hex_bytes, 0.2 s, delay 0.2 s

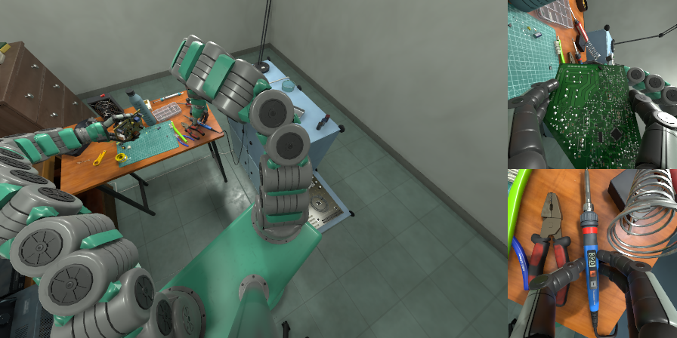R -303 704 707, -25 96 15, 51 -1 86, 13, tips 0 -16 144, 12 14 146, -12 14 146. L -538 554 534, 72 32 62, 37 -93 6, 101, tips 0 61 146, 12 -56 147, -12 -59 146. Camera 1474, 0 87 50, 100 0 0

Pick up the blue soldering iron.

80E7F2772800800800FFF80080080080080080080080080080B7B883E84C7B19BA503800800800800800800800800800
